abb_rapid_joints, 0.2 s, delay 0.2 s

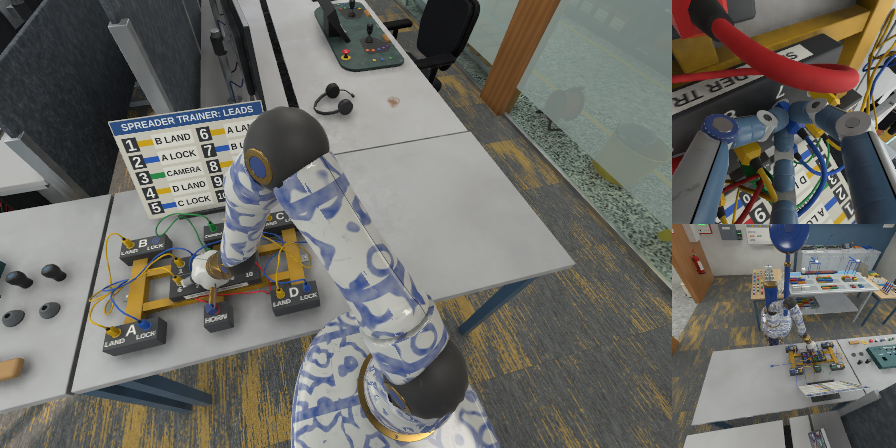R joints -27 44 18 121 -9 -22 -12, 427 398 869, 34 57 -75, 43 62 66, 4, tips 0 -4 144, 12 6 146, -11 6 146. Torso joints 571. Base. Camera 9 133 1585, 57 -13 -81, -23 -97 0
MoveAbsJ [-26.8,43.9,17.7,120.9,-8.9,-22.2,-11.6], vmax, fine, tool0;
g_MoveTo 4.0;
Set_thumb [0.0,-4.2,143.5];
Set_index [11.7,6.3,145.7];
Set_middle [-10.9,6.2,146.0];
Set_torso [571.2];
Set_base [0.0,0.0,0.0];

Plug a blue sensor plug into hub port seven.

MoveAbsJ [-26.7,43.7,17.8,120.6,-8.9,-21.3,-11.5], vmax, fine, tool0;
g_MoveTo 8.4;
Set_thumb [0.0,7.4,135.7];
Set_index [-12.6,-7.7,129.6];
Set_middle [13.0,-7.0,129.0];
Set_base [0.0,0.2,0.0];
